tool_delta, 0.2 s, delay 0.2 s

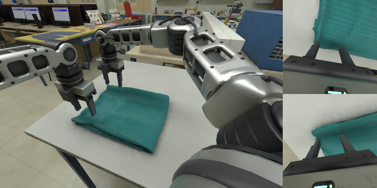R -135 309 497, 0 100 0, 93 0 -36, 62. L -205 309 314, 1 100 3, 94 0 -35, 60. Base. Head -43 37. Camera 1176, 0 60 80, 100 0 0

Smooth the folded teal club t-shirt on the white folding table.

R500501513 L501501512500499500500 B500500500
